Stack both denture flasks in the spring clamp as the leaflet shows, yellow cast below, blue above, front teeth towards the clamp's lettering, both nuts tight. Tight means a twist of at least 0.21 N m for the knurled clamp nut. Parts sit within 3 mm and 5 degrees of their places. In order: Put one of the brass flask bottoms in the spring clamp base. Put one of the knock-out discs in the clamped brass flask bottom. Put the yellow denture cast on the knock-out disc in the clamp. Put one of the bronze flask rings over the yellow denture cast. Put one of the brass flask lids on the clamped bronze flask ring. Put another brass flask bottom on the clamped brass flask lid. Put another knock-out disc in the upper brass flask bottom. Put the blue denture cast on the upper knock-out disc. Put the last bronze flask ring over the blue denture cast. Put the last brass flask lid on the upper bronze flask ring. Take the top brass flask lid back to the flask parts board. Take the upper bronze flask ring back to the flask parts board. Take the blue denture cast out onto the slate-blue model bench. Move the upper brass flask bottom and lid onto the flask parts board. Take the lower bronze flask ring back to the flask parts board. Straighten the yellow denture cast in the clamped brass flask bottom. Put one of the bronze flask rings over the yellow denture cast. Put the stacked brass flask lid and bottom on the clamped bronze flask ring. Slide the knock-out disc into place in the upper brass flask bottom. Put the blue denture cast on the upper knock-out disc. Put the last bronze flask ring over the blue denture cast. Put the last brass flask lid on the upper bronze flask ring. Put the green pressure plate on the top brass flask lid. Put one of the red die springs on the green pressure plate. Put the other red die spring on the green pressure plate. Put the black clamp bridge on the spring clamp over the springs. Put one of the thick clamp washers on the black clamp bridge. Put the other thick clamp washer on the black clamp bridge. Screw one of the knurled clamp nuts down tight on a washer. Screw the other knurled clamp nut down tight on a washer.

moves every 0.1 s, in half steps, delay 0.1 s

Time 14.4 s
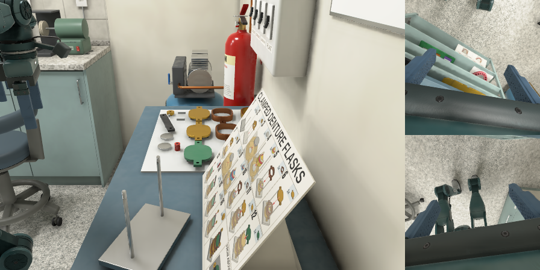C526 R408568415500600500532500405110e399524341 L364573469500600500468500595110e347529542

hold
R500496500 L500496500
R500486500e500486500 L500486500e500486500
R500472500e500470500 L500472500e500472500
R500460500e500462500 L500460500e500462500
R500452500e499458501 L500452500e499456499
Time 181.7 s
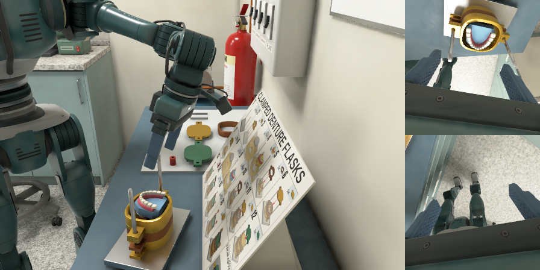C526 R388534374500600500423500436110e315491357 L478583390468595497475488404095e481537467

L496564487
L501550499
L501528499
hold
L501502501500498500500
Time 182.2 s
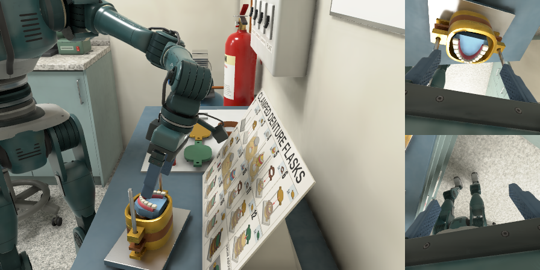C526 R388534374500600500423500436110e315491357 L477595386468595496477488403095e476541462

hold
hold
hold
L500512500499502499478
L500524503
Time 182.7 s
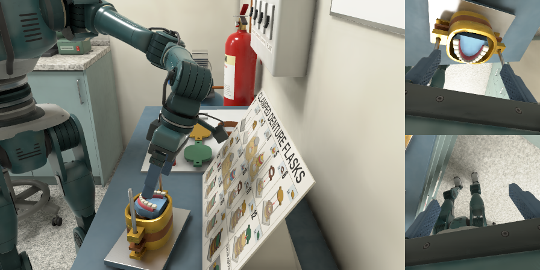C526 R388534374500600500423500436110e315491357 L477595387468595495478488403095e477541462

L500536503
L500540500500500497500
L500534500
L501522499500500500500
L500512500
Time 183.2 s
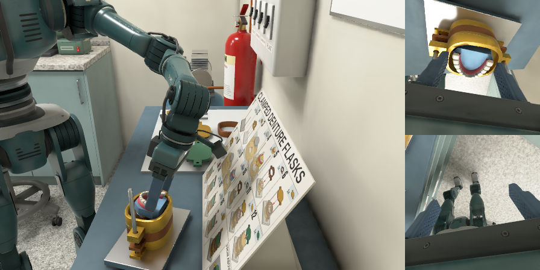C526 R388534374500600500423500436110e315491357 L477604387469595496477488403073e475545462

hold
L500500500
hold
L501500499500500500460
L500500500500500500460
L500498500500500500460
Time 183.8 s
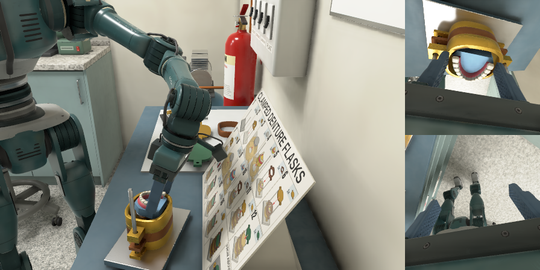C526 R388534374500600500423500436110e315491357 L477605387469595496477488403067e475545462

L500500500500500500460
L500498500500500500490
L500496500500500500490
L500494500500500500490
L500486500
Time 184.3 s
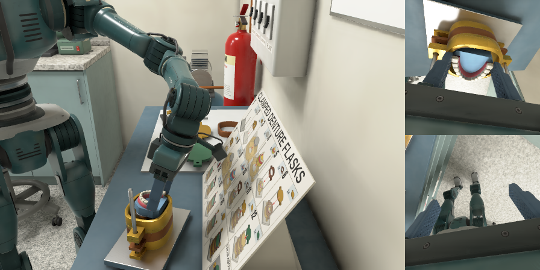C526 R388534374500600500423500436110e315491357 L477605387469595496477488403063e475545462

L500478500
L497468500501500499500
L499458499504502496500
L499448499507504493500
L496442496509504492500
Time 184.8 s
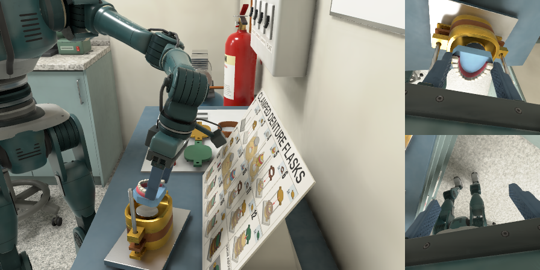C526 R388534374500600500423500436110e315491357 L477596387471596498476491403063e476542462

L496442496509504492500
L497442497507502493500
L499446499506502495500
L499456499504502496500
L499476499
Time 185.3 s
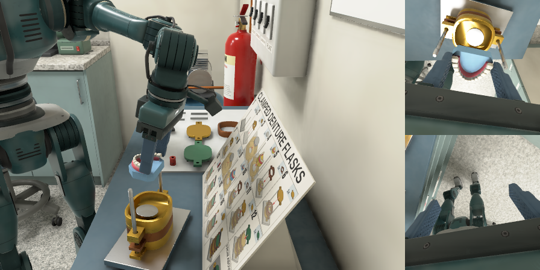C526 R388534374500600500423500436110e315491357 L476580386478597505473499404063e476533457

hold
hold
L494490503
L486482508
L469486526
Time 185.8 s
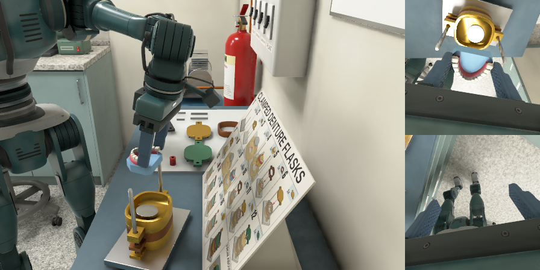C526 R388534374500600500423500436110e315491357 L475577386478597506473500404063e476531457

L457500548
L468524571
L483544584
L495558589503500500500
L504562586
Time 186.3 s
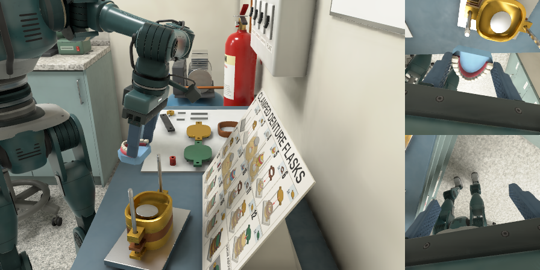C526 R388534374500600500423500436110e315491357 L467583403479598505473499404063e483537472

L508566582
L511568580
L514570577
L516570573
L515568563
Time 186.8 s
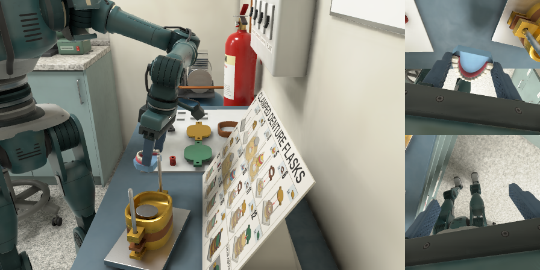C526 R388534374500600500423500436110e315491357 L470602425479597506473500404063e487544495

L512562551500498500500
L509548533
L505532517
L503516506
hold
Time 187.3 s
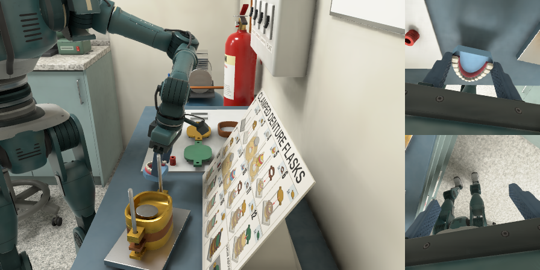C526 R388534374500600500423500436110e315491357 L472615436478597506473500404063e486547506

hold
L499510499
L499524499
L500532500
L500534500
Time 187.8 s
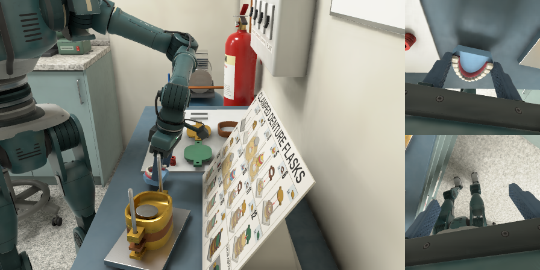C526 R388534374500600500423500436110e315491357 L472619436478597506473500404063e485549506

L500526500
L500516500
L500508500
hold
hold
L500504500499500501510
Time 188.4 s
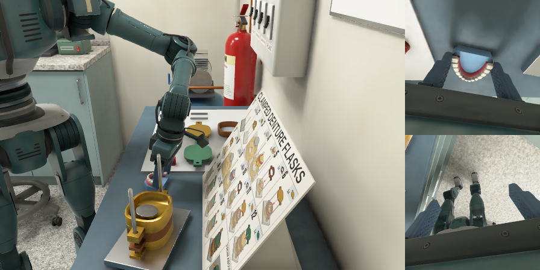C526 R388534374500600500423500436110e315491357 L472624436479598507473501404063e484551505

L500504500499500501506
hold
hold
L500496500
L500488500
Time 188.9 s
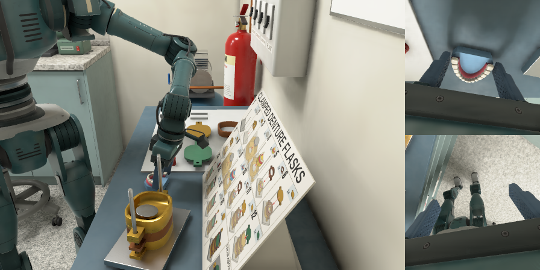C526 R388534374500600500423500436110e315491357 L472624436478597506473500404069e484551505

L497476500
L480458496500492500500
L465444492500484497500
L460432477500476497500
L465426462500470497500
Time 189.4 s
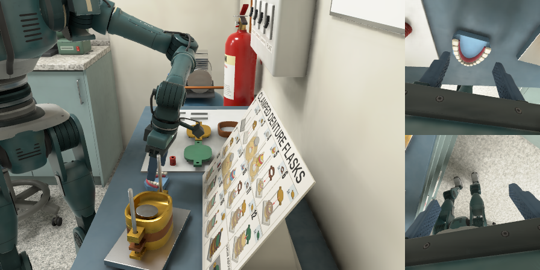C526 R388534374500600500423500436110e315491357 L468615435479598504479500402069e485549506

L474432451500468497500
L485438443499466499500
L495444439500466500500
L504450436501466499500
L507454434500466497500
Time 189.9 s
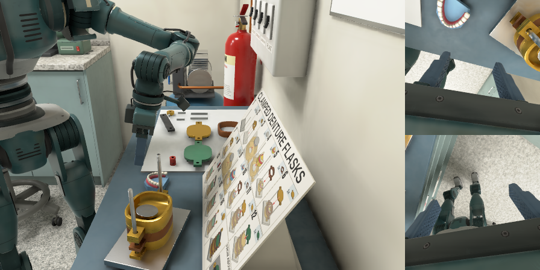C526 R388534374500600500423500436110e315491357 L463597420481598497511499401069e486546496

L513458431500466497500
L518460429500466497500
L521462423500466497500
L527468418500468497500
L529478416500470497500
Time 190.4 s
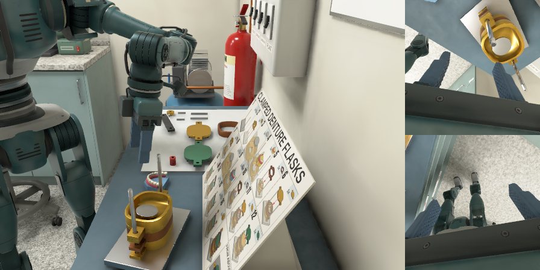C526 R388534374500600500423500436110e315491357 L467585400486599493543499410069e484542478

L522518436500478497500
L516558461500488497500
L509578483
L503578494
L500558500
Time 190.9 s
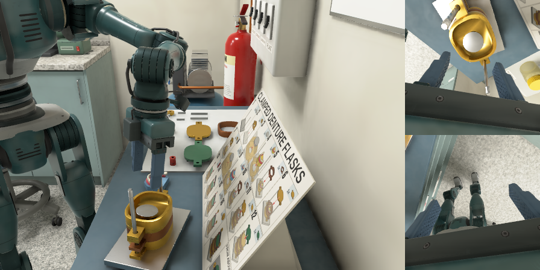C526 R388534374500600500423500436110e315491357 L472593386489599491558499418069e478543466

L500534500
L500516500
L500506500500498500500
hold
hold
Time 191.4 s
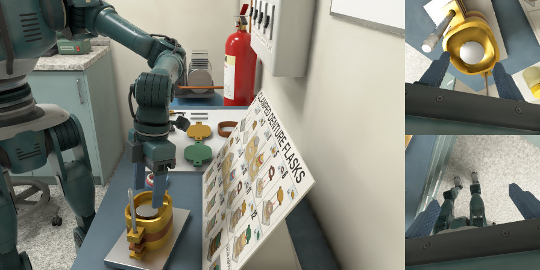C526 R388534374500600500423500436110e315491357 L472602386490599491558499418069e477547466

L500504500500502500483
L500510500501502499500
L500512500
L500514500
L500514500
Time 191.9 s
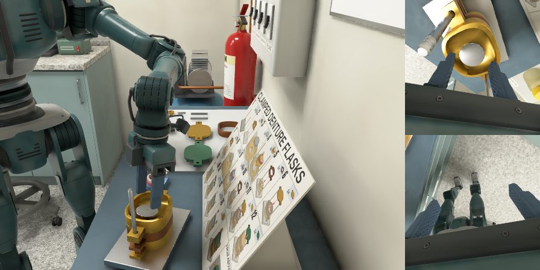C526 R388534374500600500423500436110e315491357 L472604386490599492557499418052e476547465

L500516500
L500516500
L500516500
L500516500
L500514500
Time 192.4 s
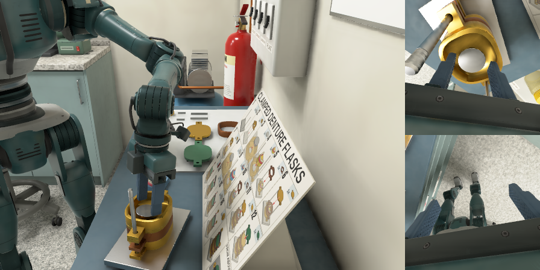C526 R388534374500600500423500436110e315491357 L472608386490599492557499418052e475549465

L499512499
L500510500
hold
hold
hold
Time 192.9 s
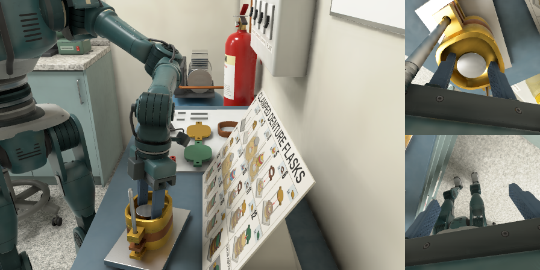C526 R388534374500600500423500436110e315491357 L472611386490599492557499418052e475550465

L500500500500500500460
L500500500500500500460
L500500500500500500460
L500500500500500500490
L500498500500500500490
L500496500500500500490
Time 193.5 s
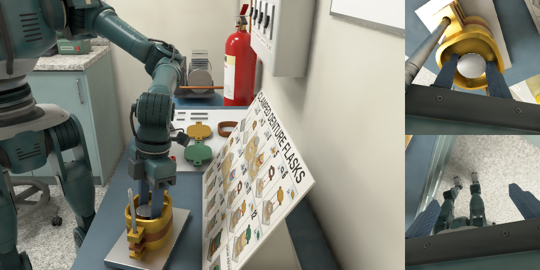C526 R388534374500600500423500436110e315491357 L472611386490599492557499418044e475550465

L501492501503500497500
L503492503509500492500
L503494503510500488500
L504496504512500486500
L504496504509500489500
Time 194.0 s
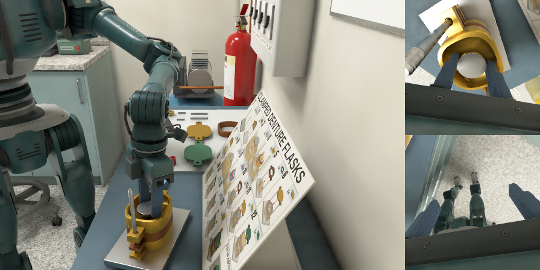C526 R388534374500600500423500436110e315491357 L473609387497600498557500418044e474548463

hold
hold
hold
L500500500501500499500
L501502499503500497500
L501506499
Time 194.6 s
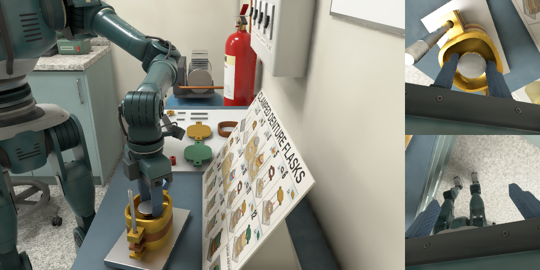C526 R388534374500600500423500436110e315491357 L473609387501600502557501418044e474547461

L500512500
L499512501
L500508500
hold
hold
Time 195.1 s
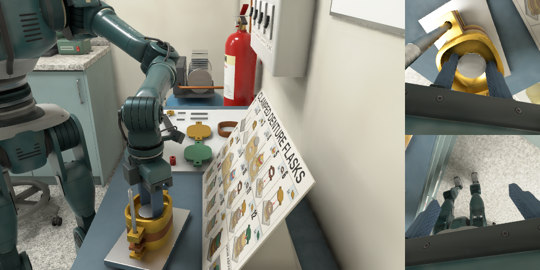C526 R388534374500600500423500436110e315491357 L473611387502600502557501418044e473548461

L500502500500500500510
L500502500500500500506
hold
hold
L500496500
L500484500
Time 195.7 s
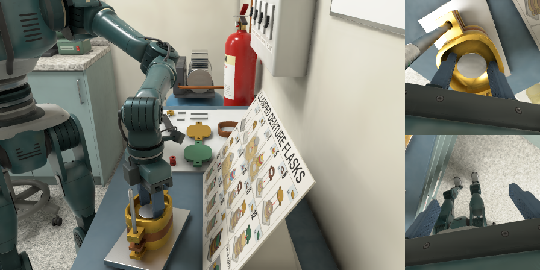C526 R388534374500600500423500436110e315491357 L473611387502600502557501418050e473548460

L500472500500508500500
L500466500500522500500
L500470500500538500500
L500482500500554500500
L501488501499562499500
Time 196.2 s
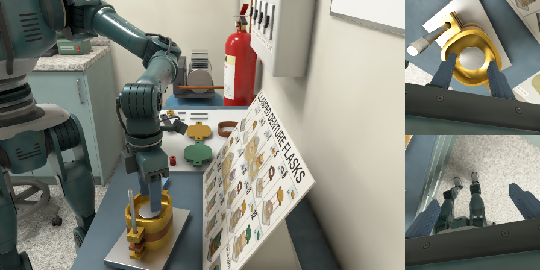C526 R388534374500600500423500436110e315491357 L473605387502600502543501410050e474545461

L500490500499566499500
L499492499500566500500
L499494499499566501500
L501494499499566501500
L500492500500566500500
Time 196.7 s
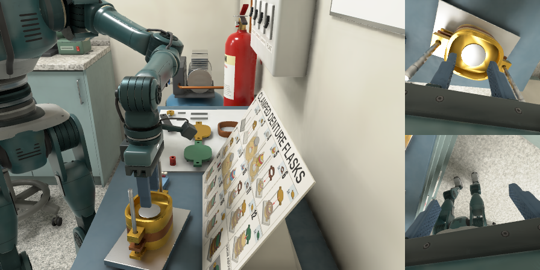C526 R388534374500600500423500436110e315491357 L473602387502600500482501402050e476542462

L500492500499566499500
L500494500499566499500
L500494500500566500500
L497492500500566500500
L497496500500566500500
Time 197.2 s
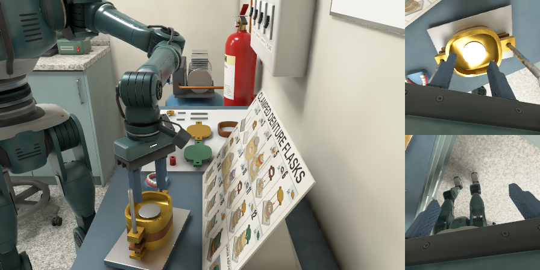C526 R388534374500600500423500436110e315491357 L473600387501600500427501432050e477539462

L497502500500568500500
L497504497500566500500
L499506499500566500500
L499508499500564500500
L499508499500556500500
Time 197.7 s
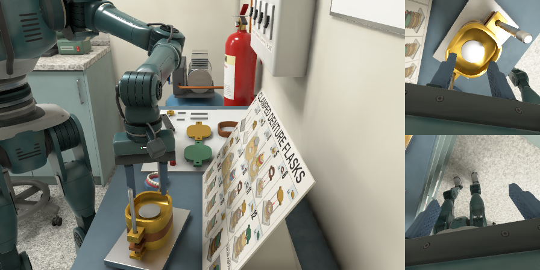C526 R388534374500600500423500436110e315491357 L473601387500600500401500490050e477538461

L497508500500544500500
L499506501500530500500
L500504500500516500500
hold
L500500500
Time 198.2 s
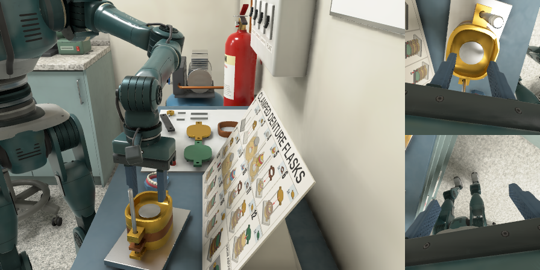C526 R388534374500600500423500436110e315491357 L472602386500600500404500526050e477538461

L500500500500500500500
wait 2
L503502500500502497540
L503504500500502497540
L501504499501500499540
L500506500500500500539
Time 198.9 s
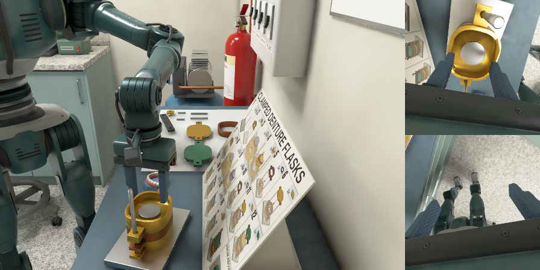C526 R388534374500600500423500436110e315491357 L473603386501600500404501528061e477538461

L500508500
L500508500
L499508499
L499508499
L500510500
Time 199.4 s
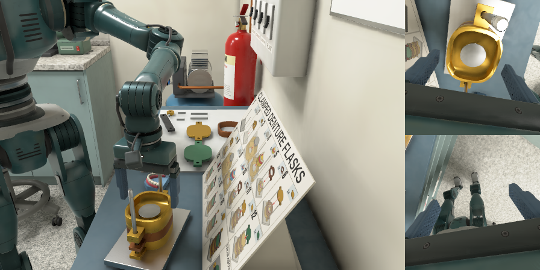C526 R388534374500600500423500436110e315491357 L473605386501600500404501528100e476539460

L500512500
L500516500
L500520500
L500524500
L500522500
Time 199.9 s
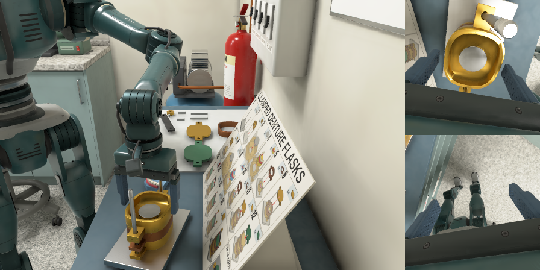C526 R388534374500600500423500436110e315491357 L473609386501600500404501528100e476541460

L500518500
L500514500
L500512500
L500508500
hold
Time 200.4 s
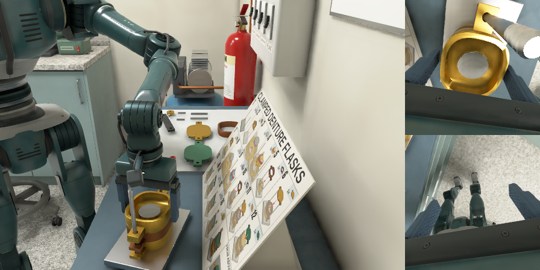C526 R388534374500600500423500436110e315491357 L473613386501600500404501528100e474543460

hold
hold
L500500500500500500460
L500500500500500500460
L500500500500500500460
L501500499500500500460
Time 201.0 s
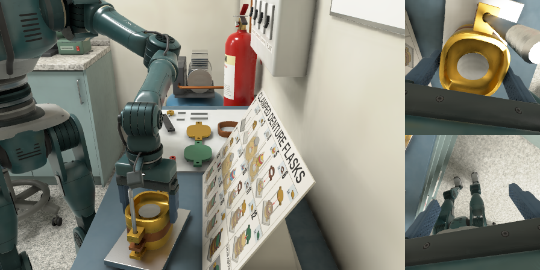C526 R388534374500600500423500436110e315491357 L473614386501600500404501528090e474543460

L503500500500500500490
L503500500500500500490
L501498499500500500490
L500498500
L500492500
L500486500
L500476500
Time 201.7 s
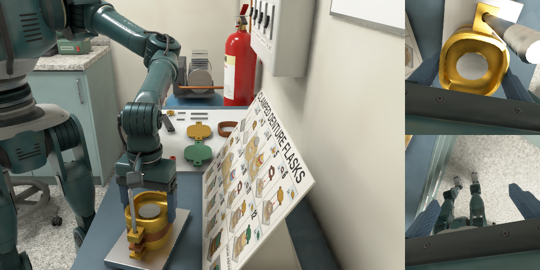C526 R388535374500600500423500436110e315491357 L473614386501600500404501528088e474543460

L499462499
L499454499
L500446500
L500446500
L499450501
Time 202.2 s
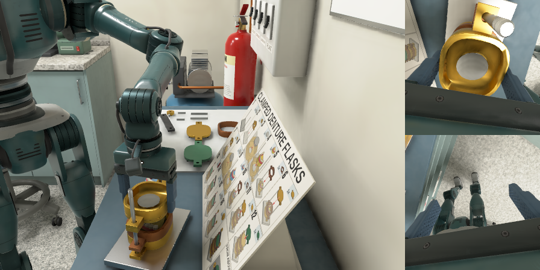C526 R388534374500600500423500436110e315491357 L473606386501600500404501528088e476540461

L499456501
L500458500
L500462500
L499468501
L499478501
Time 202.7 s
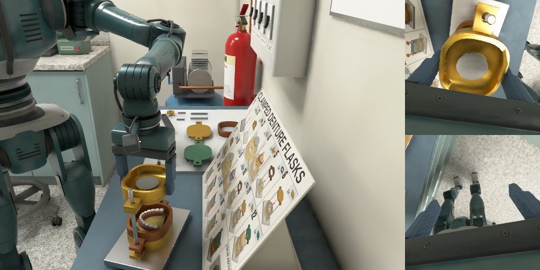C526 R388535374500600500423500436110e315491357 L473596386501600500404501528088e478535461

hold
hold
L499490501
hold
L499484501
L499472501
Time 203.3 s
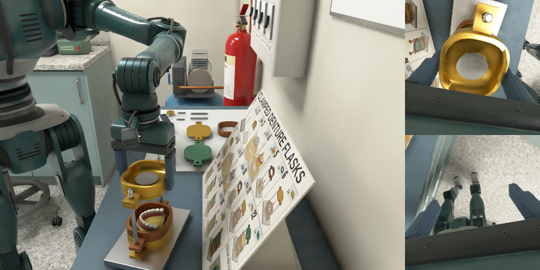C526 R388535374500600500423500436110e315491357 L473594386501600500404501528088e478534461

L499448501
L500422503
L503418524
L509438563500498500500
L515464593500496500500
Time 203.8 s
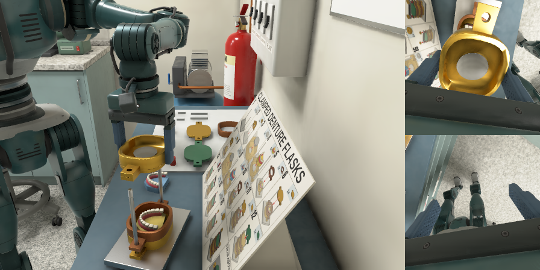C526 R388535374500600500423500436110e315491357 L473579390501600500404501528088e480528463

L516486605500496500500
L514502607500496500500
L514510607501496501500
L516512605501496501500
L514516604500496500500
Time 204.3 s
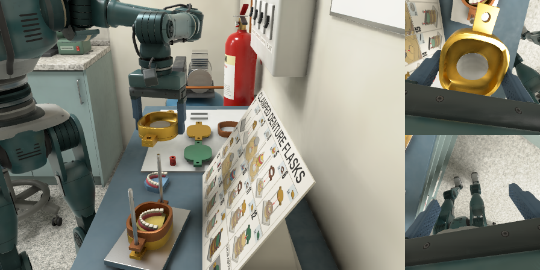C526 R388535374500600500423500436110e315491357 L477579419501600500403501524088e490528490

L514518604500494500500
L513520605503494500500
L514520604503496500500
L516520602500496500500
L516520602500494500500
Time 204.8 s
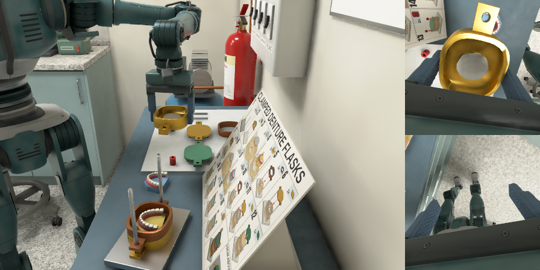C526 R388535374500600500423500436110e315491357 L482586447501600500402501519088e489528519

L513520602500494500500
L512522601500494500500
L515522601501494501500
L516520600501494501500
L516520600501494499500
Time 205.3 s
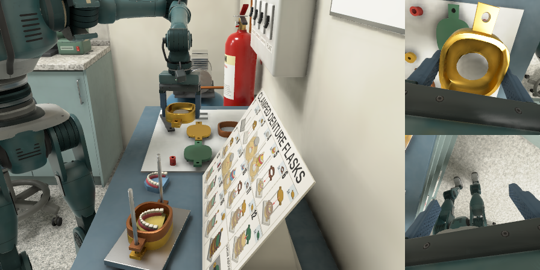C526 R388534374500600500423500436110e315491357 L486594476500600500401500514088e477520546

L515522601501494499500e444464557
L515522601500494500500e441466552
L516520600500494500500e443464547
L515520601500494500500
L515520598500494500500
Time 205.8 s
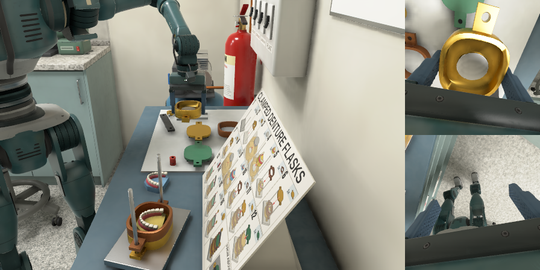C526 R388534374500600500423500436110e315491357 L490602505500600500400500509088e462510562

L515522601503494500500
L517520601501494499500
L517520601
L515518601500496500500e477496510
L515516601500494500500e475502512
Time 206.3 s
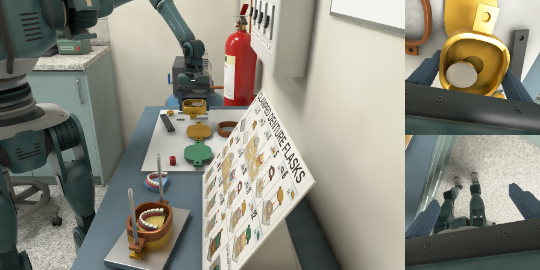C526 R388534374500600500423500436110e315491357 L494610533500600500400500505088e452503567

L516514597e480504511
L515510593501496499500e488508508
L511502574e490506507
L507496548e491506505
L503492524
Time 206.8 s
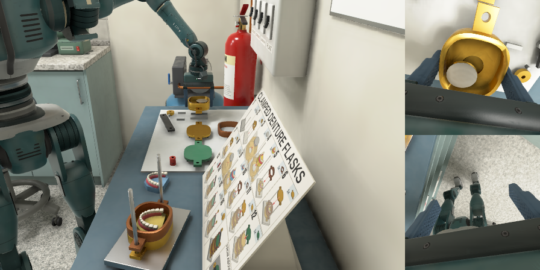C526 R388534375500600500423500436110e315491357 L498615558500600500400500501088e448504570

L500492508
hold
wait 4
L499490499
hold
hold
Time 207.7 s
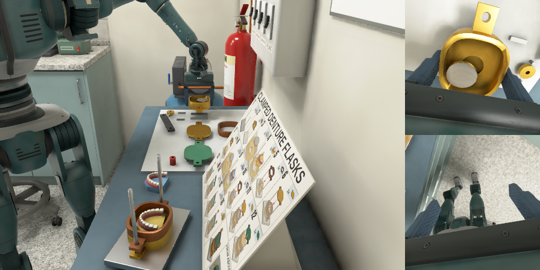C526 R388534374500600500423500436110e315491357 L498615559500600500400500501088e447505570

hold
L497504500
L499518499
L501524499
L501524499
